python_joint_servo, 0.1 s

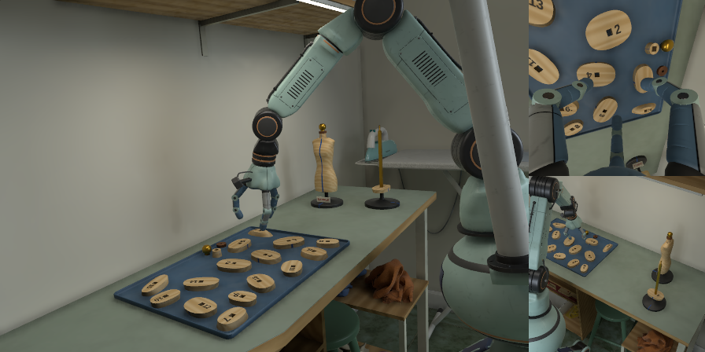R joints -21 18 108 -16 32 70, 469 163 113, 23 0 -97, 78 -59 19, 77, tips 0 -46 147, 40 23 146, -40 23 147. Torso joints 205. Base. Camera -169 979 419, 58 -79 -19, -81 -58 -9
arm.servo_j([-0.369, 0.323, 1.886, -0.282, 0.562, 1.213])
arm.gripper.move(0.077)
arm.move_thumb(0.000, -0.046, 0.147)
arm.move_index(0.040, 0.023, 0.146)
arm.move_middle(-0.040, 0.023, 0.147)
torso.move(0.205)
base.move(0.000, 0.000, 0.000)

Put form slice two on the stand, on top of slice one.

arm.servo_j([-0.441, 0.381, 1.814, -0.284, 0.551, 1.378])
arm.move_thumb(0.000, -0.047, 0.147)
arm.move_index(0.040, 0.024, 0.146)
arm.move_middle(-0.040, 0.024, 0.147)
